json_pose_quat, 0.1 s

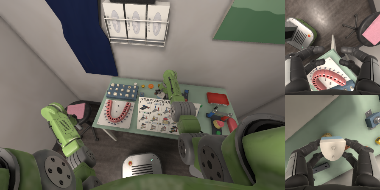R 603 -242 901, 3 8 -100, 74 66 8, 55, tips 18 -35 147, 18 36 146, -18 27 145, -18 -27 145. L 392 425 927, 0 0 -100, 80 60 0, 37, tips 18 26 130, 18 -26 131, -18 -26 130, -18 26 130. Base. Head -7 56. Camera 105 -8 1675, 56 -7 -83, -12 -99 0
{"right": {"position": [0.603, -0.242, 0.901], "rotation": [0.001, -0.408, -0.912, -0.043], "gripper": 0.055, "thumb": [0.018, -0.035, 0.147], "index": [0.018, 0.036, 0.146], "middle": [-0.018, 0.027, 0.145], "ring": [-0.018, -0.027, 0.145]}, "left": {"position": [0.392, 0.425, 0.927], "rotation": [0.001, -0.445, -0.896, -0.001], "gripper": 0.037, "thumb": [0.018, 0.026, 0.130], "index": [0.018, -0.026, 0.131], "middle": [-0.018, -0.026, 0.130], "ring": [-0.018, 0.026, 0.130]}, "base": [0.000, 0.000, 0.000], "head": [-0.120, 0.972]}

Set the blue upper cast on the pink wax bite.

{"right": {"position": [0.589, -0.303, 0.918], "rotation": [0.007, -0.543, -0.839, -0.030], "gripper": 0.040, "thumb": [0.018, -0.016, 0.142], "index": [0.018, 0.008, 0.139], "middle": [-0.018, 0.010, 0.140], "ring": [-0.018, -0.009, 0.140]}, "left": {"position": [0.392, 0.425, 0.926], "rotation": [0.001, -0.445, -0.895, -0.002], "gripper": 0.036, "thumb": [0.018, 0.026, 0.129], "index": [0.018, -0.026, 0.130], "middle": [-0.018, -0.025, 0.130]}}
